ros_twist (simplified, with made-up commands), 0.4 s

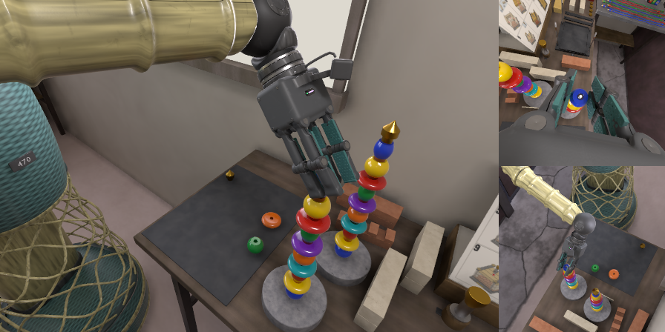R 913 -16 361, 59 -30 -75, -45 -90 1, 30. Camera 895 -329 605, -24 75 -61, 94 33 3

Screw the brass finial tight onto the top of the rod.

twist: {linear: {x: 0.000, y: 0.000, z: -0.006}, angular: {x: 0.00, y: 0.00, z: 0.00}}
gripper: {position: 0.042}
